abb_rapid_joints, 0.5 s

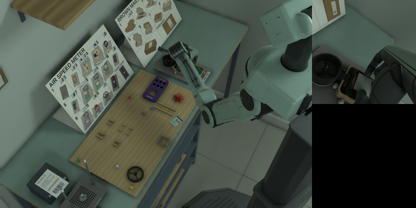R joints 13 23 78 -30 -79 59, 671 -226 822, 4 1 -100, 32 -95 0, 20, tips 23 29 129, 23 82 130, 8 54 75, -14 52 68. Torso joints 665. Base. Camera -284 667 2288, 47 -35 -81, -61 -79 -1
MoveAbsJ [12.7,23.3,77.9,-30.4,-79.4,59.2], vmax, fine, tool0;
g_MoveTo 20.2;
Set_thumb [22.6,29.0,129.2];
Set_index [23.0,82.3,130.5];
Set_middle [8.4,54.4,75.4];
Set_ring [-13.6,52.0,67.5];
Set_torso [664.7];
Set_base [0.0,0.0,0.0];

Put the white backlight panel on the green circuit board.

MoveAbsJ [12.8,22.9,78.2,-30.0,-78.8,58.2], vmax, fine, tool0;
g_MoveTo 5.1;
Set_thumb [23.1,35.0,127.5];
Set_index [23.7,76.7,129.0];
Set_middle [8.4,54.0,75.6];
Set_ring [-13.6,52.1,67.6];
Set_base [0.1,0.0,0.0];
